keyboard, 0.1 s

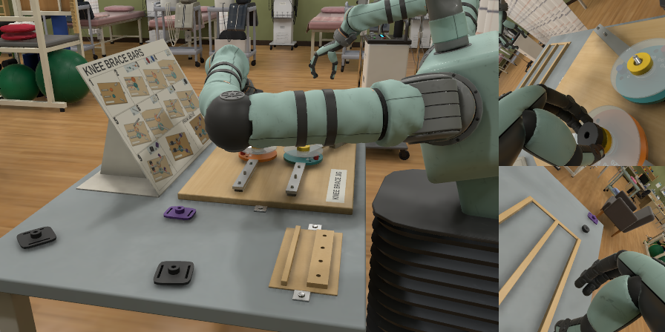R 235 312 1551, 0 100 0, -91 0 41, 42, tips 13 12 105, 18 67 105, 3 67 105. L 15 361 1087, 0 100 -1, -53 -1 -85, 23, tips 14 -22 104, 20 -58 105, 5 -57 105. Base. Camera 432, 0 37 93, 100 1 0

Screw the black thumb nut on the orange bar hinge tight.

L> e8 x15 thumb 1 4 1 index 1 -3 0 middle -1 -2 0
